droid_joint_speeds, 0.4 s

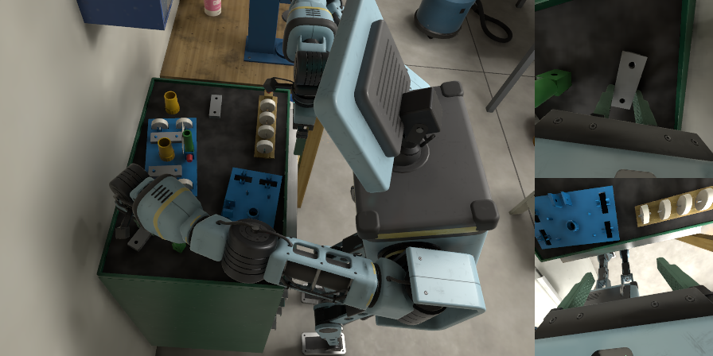R joints 145 43 -86 134 -52 92 -88, 273 -151 210, 0 0 -100, 0 -100 0, 110. L joints 117 -5 -118 33 118 -81 99, 640 46 13, -1 1 -100, 90 -43 -1, 33. Torso joints 458. Base. Camera 381 518 1023, -4 -54 -84, -100 -4 7

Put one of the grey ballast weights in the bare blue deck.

[0.00, 0.00, 0.00, 0.00, 0.00, 0.00, 0.00, 0.00, 0.12, 0.06, 0.06, 0.16, -0.01, -0.06, 0.02, 0.78, 0.000, 0.000, 0.000, 0.000]
